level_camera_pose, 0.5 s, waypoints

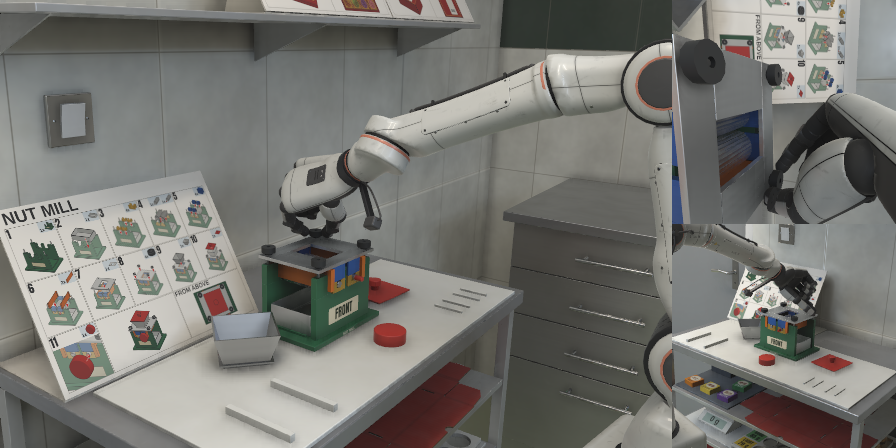R -34 362 1253, 7 70 71, -99 -1 11, 9, tips 21 44 177, 22 88 178, 9 61 105, -14 57 94, -30 55 84. Base. Camera 530, 0 27 96, 100 -2 0
R492591563507570571401499511009t500500500i500500500m500500500r500500500l500500500 B500500500

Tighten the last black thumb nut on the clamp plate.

R491591563523570568406499534000t504538485i506465485m500499495r500500496l501501496
